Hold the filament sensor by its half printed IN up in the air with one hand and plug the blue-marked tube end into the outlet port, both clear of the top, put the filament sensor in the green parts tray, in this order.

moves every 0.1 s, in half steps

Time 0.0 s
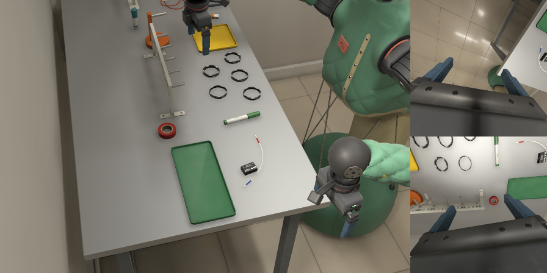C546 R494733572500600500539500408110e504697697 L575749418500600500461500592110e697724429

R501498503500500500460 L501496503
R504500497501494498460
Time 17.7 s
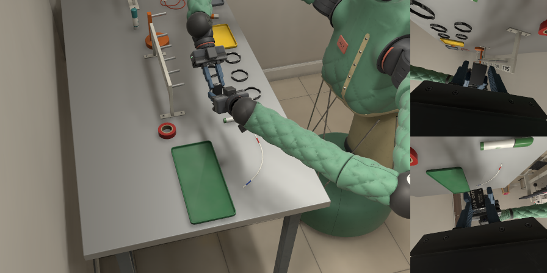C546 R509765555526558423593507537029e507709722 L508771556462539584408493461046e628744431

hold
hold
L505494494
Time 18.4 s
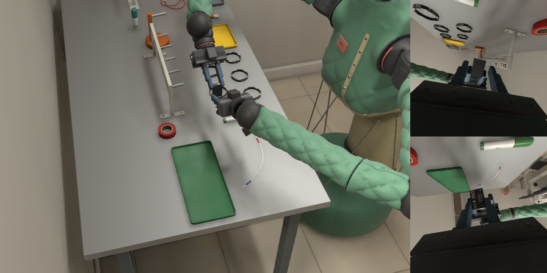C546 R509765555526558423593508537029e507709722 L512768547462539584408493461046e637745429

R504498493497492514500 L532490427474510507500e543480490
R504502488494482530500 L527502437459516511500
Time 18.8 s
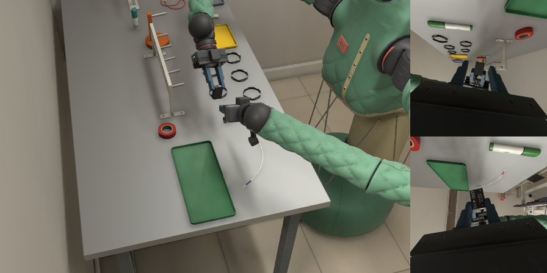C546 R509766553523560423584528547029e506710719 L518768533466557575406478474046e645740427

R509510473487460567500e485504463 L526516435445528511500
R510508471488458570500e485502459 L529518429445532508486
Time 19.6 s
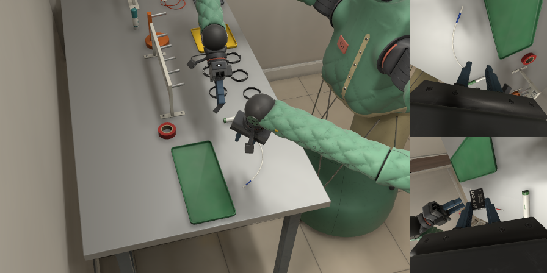C546 R512771541508566425486575564029e502706705 L529777503487595529412476541032e647729428

R507510472499452569500e490494453 L523520445453544487500
R506510474500454567500e491492451 L520530452459538488500
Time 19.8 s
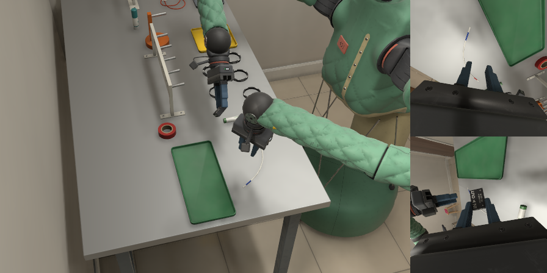C546 R512773537505567426456568559029e502705701 L531780496494599514419487557032e646726429

R506510474501454565500e494488450 L519544453471528490500
R509510473504452569500e496484446 L517562462481518493500
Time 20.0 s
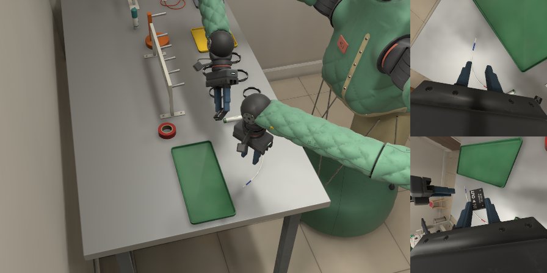C546 R513774535501568427432554550029e501703696 L533784491499600503426497567032e645726429

R510510471504452567500e499482444 L512574477
R508510475506452564500e500480446 L504570493
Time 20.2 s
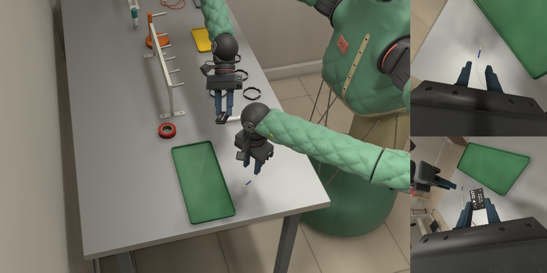C546 R514775531497569428414535537029e501700691 L534792488500600500428500569032e645729428

R506508479506458555500e503478450 L501548503
R505504485506466546500 L500524504
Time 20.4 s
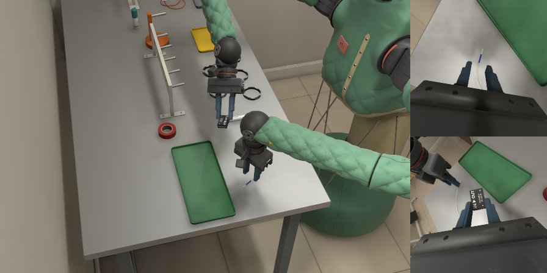C546 R514777529494570429404515523029e502697687 L534798488500600500428500569032e645731428

R504502491504478531500
R504500496501488516500 L501498503
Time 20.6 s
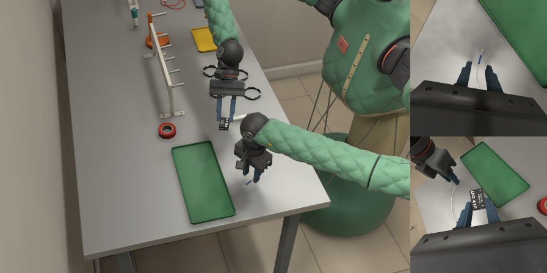C546 R514777527492571430401503514029e503695684 L534799488500600500428500569032e644731428

hold
hold
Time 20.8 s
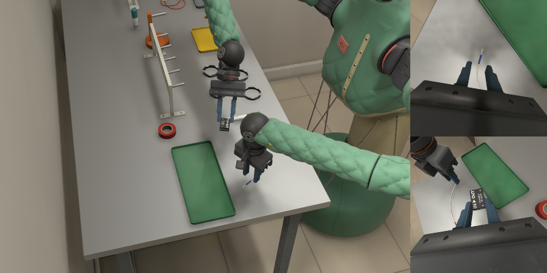C546 R515777527491571430401500512029e503695683 L534799488500600500428500569032e644731428

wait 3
L502496501
hold
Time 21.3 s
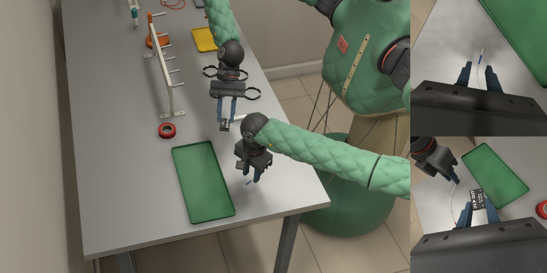C546 R515777527491570430401500512029e503695683 L534799488500600500428500569032e645731428

hold
hold
L500502504
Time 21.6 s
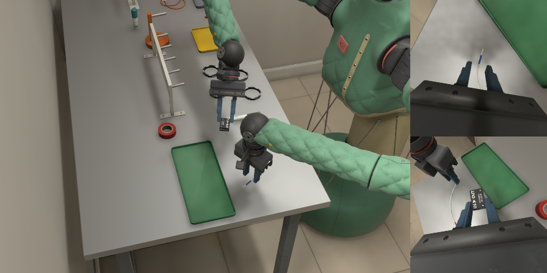C546 R515777527491570430401500512029e503695683 L534799488500600500428500569032e645731428

L502510505
L502518505500502500500
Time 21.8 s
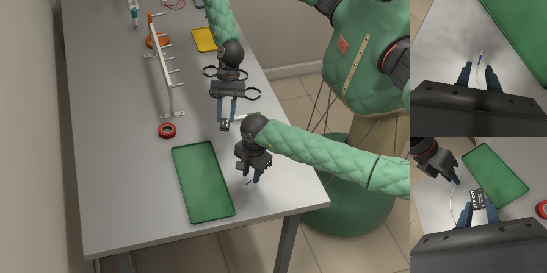C546 R515777527491570430401500512029e503695683 L534801488500600500428500569032e644732428

L501522503
L501518503
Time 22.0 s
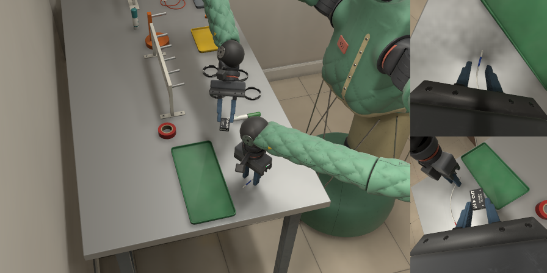C546 R515777527491570430401500512029e503695683 L534804488500600500428500570032e644733428

L501510503500500500468
hold
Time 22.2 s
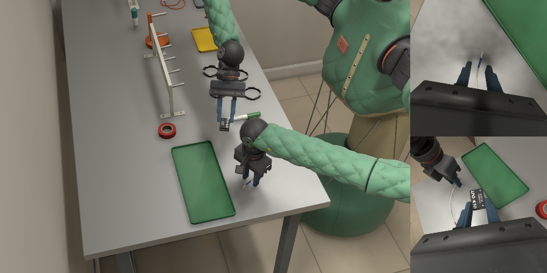C546 R515777527491570430401500512029e503695683 L534805488500600500428500570032e644734428

hold
hold
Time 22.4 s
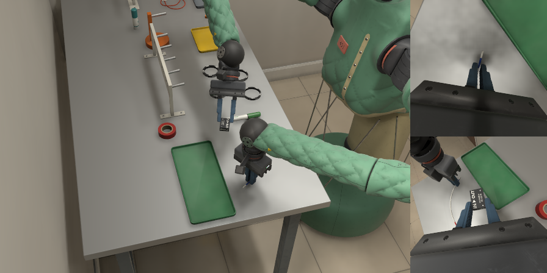C546 R515777527491570430401500512029e503695683 L534805488500600500428500570003e644734428

hold
hold
L501494503
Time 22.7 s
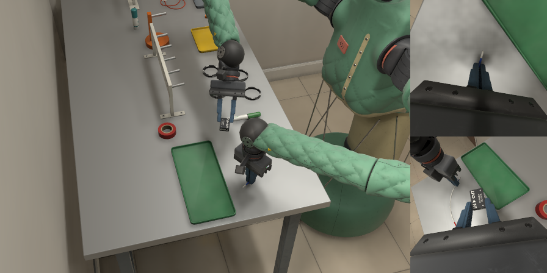C546 R515777527491570430401500512029e503695683 L534805488500600500428500570003e644734428

L501482503
L501462503e491486504
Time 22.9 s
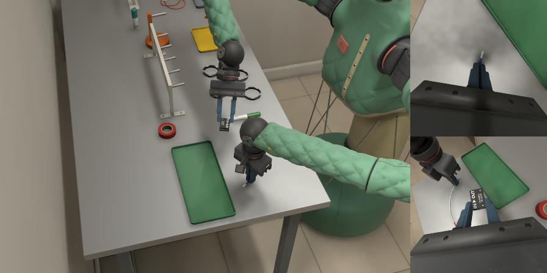C546 R514777527491570430401500512029e503695683 L534803488500600500428500570003e644733428

L498432504500508500500e493474505
L496412504500520500500e489468508
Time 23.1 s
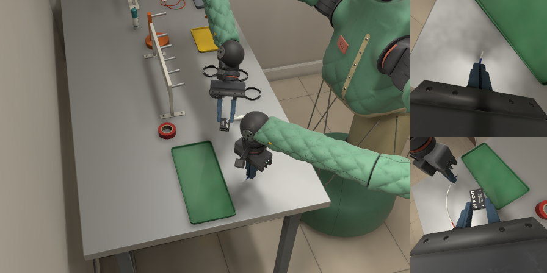C546 R515777527491570430401500512029e503695683 L534795488500600500431500572003e644730428

L489422508500540500500
L484448510500554500500
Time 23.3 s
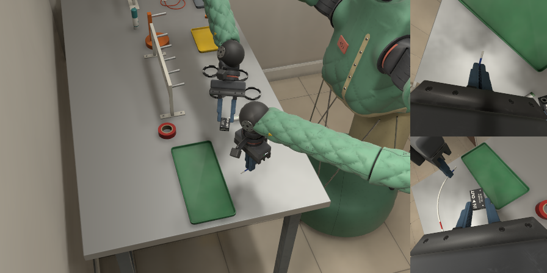C546 R515777527491570430401500512029e503695683 L532788489500600500444500583003e644727429

L481468511500562500500
L482474509498566499500
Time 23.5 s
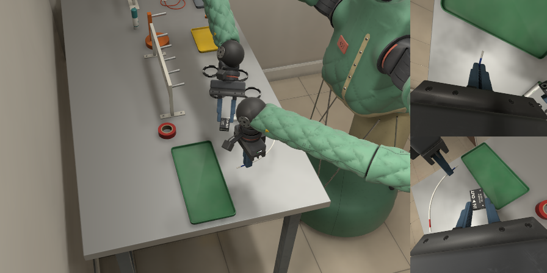C546 R514777527491570430401500512029e503695683 L530785490500600500464500593003e642727430

L481480511498566499500e470498507
L483482512500564500500e471496508
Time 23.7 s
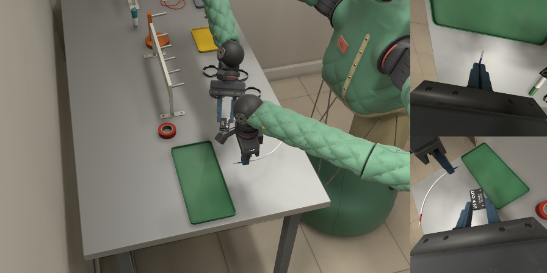C546 R515777527491570430401500512029e503695683 L528784491501600500487500599003e639726430

L483484512500564500500e471498508
L481486511500564500500e472502506
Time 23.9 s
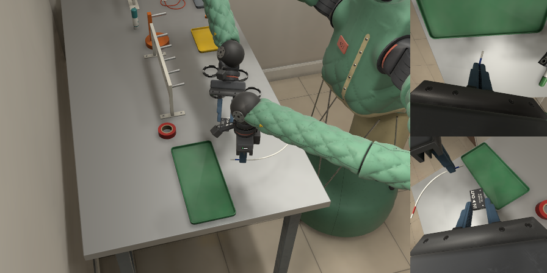C546 R515777527491570430401500512029e503695683 L526782492500600500510500599003e638726431

L481488511500564500500e470506507
L481490511500564500500e470508507
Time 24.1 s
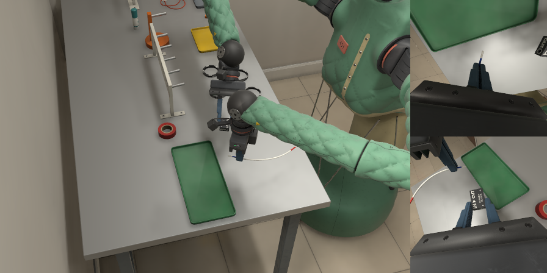C546 R515777527491570430401500512029e503695683 L524782493500600500533500594003e635726431

L481490511500566500500e469504509
L481490511499564502500
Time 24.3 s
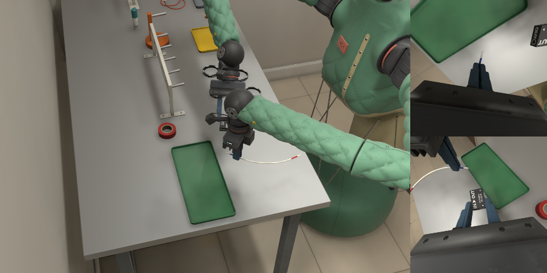C546 R514777527491570430401500512029e503695683 L522781493501600500554500584003e633726432

L482488513499564502500
L482490513500564500500
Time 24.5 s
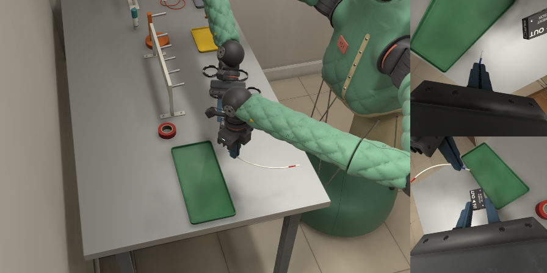C546 R515777527491570430401500512029e503695683 L520780495500600500572500570003e631726433

L482490513500566500500e469508509
L483492512500564500500e470504510
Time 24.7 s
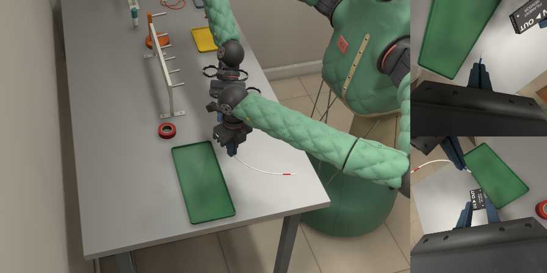C546 R514777527491570430401500512029e503695683 L518780496500600500586500551003e629727433

L483490516500564500500e468504511
L484490519500564500500e468506511
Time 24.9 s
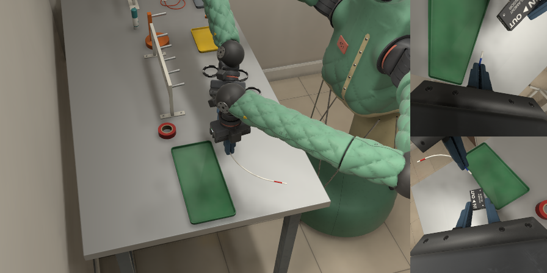C546 R515777527491570430401500512029e503695683 L516779497500600500595500530003e627727434

L483490521500564500500e468506511
L485492521499560502500e467506513
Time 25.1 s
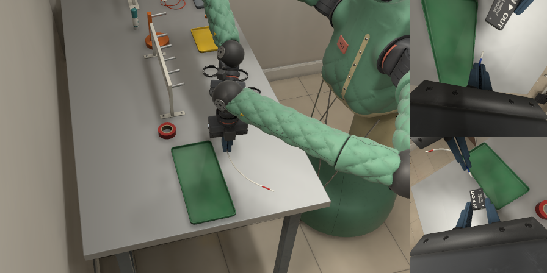C546 R515777527491570430401500512029e503695683 L515778499500600500600500508003e624727435

L490492533499546502500
L497492541500532500500
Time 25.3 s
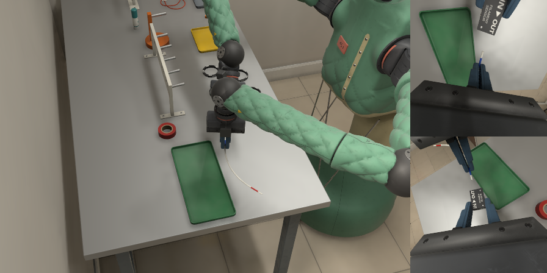C546 R514777527491570430401500512029e503695683 L514778502500600500600500492003e622727436

L501494538500516500500
L503496530500506500500
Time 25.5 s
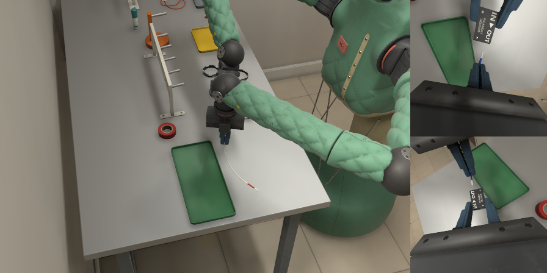C546 R515777527491570430401500512029e503695683 L514778506500600500599500488003e620726437

L503498517
hold
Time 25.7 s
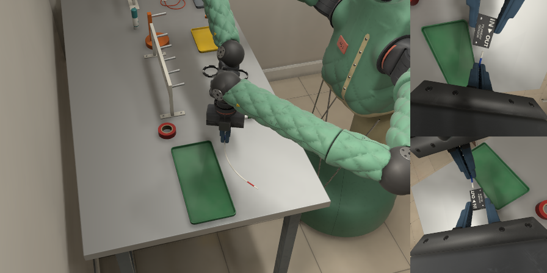C546 R515777527491570430401500512029e503695683 L514778507500600500599500487003e619726437

hold
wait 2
L502496505
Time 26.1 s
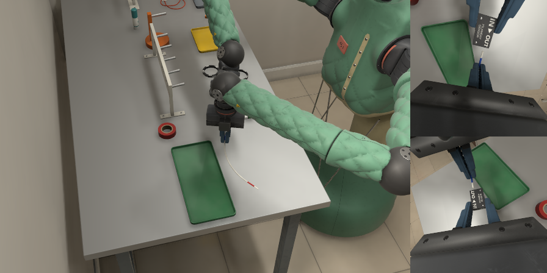C546 R515777527491570430401500512029e503695683 L514778507500600500599500487003e619726437

L504496509
L503496513
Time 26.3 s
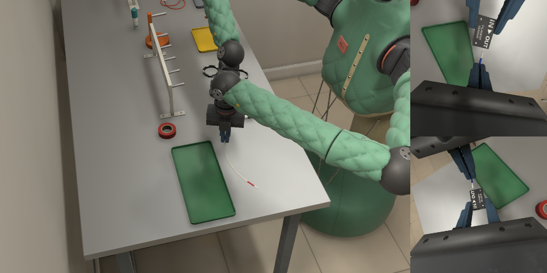C546 R514777527491570430401500512029e503695683 L514778508500600500599500487003e619726437

L503496513
L503498513
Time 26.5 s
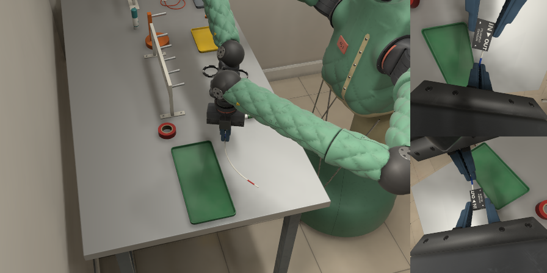C546 R515777527491570430401500512029e503695683 L514778509500600500599500487003e618726438

L503498513
L503496517
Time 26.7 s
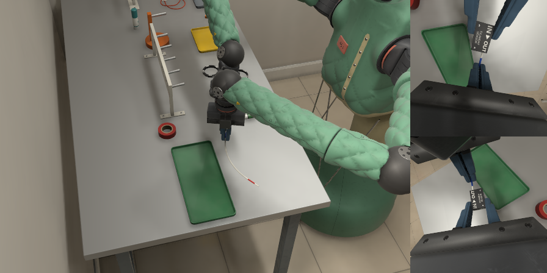C546 R515777527491571430401500512029e503695683 L514778510500600500599500488003e618726438

R501496503500500500500 L503496521
L504496524
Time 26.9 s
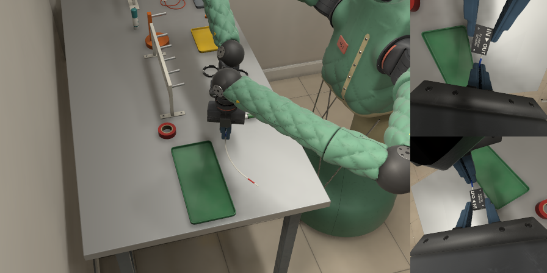C546 R515777527492571430401500512029e503695684 L514778511500600499599500488003e617726438

L504496524
L503498521
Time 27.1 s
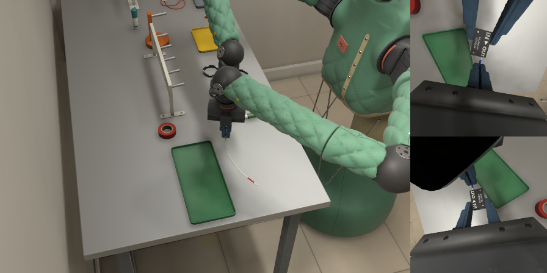C546 R515777528492571430401500512029e503694684 L515778513500600499599500488003e616726438

R502498496 L503498517
hold
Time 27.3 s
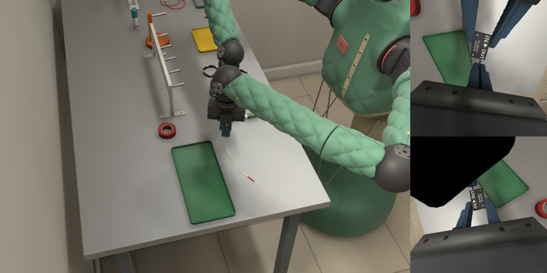C546 R515777528492571430401500512029e503694684 L515778514500600499599500488003e616726439

hold
L502496510
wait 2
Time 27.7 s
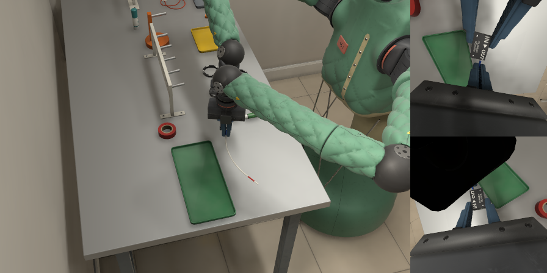C546 R515777528492571430401500512029e503694684 L515778514500600499599500488003e616726439

L500496504e495500502
L500496500
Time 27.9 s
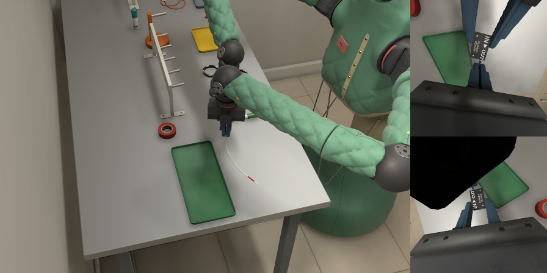C546 R515777527491571430401500512029e503694684 L515778514500600499599500488003e616726439

L501496498
L501498498
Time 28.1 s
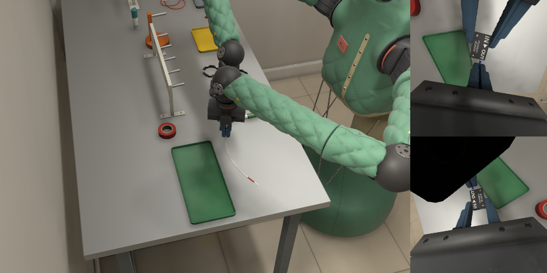C546 R515777527491571430401500512029e503694683 L515778513500600500599500487003e616725439

hold
hold
hold
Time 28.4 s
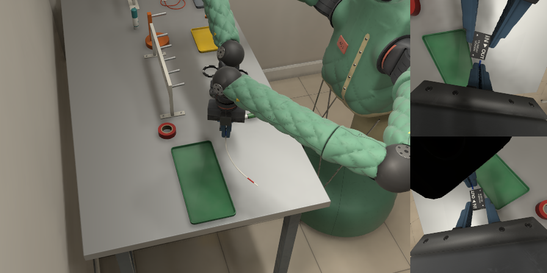C546 R514777527491571430401500512029e503695683 L515778513500600500599500487003e617725438

L501496503500500500521
hold
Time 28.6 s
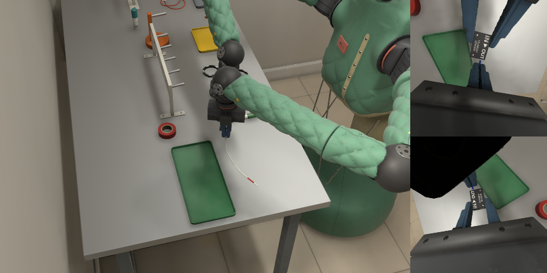C546 R515777527491571430401500512029e503695683 L515778513500600500599500487006e617725438

hold
hold
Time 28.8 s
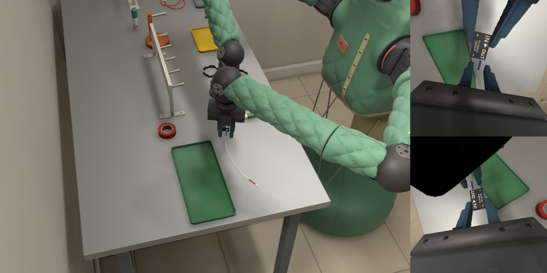C546 R515777527491571430401500512029e503695683 L515778513500600500599500487024e617725438

hold
hold
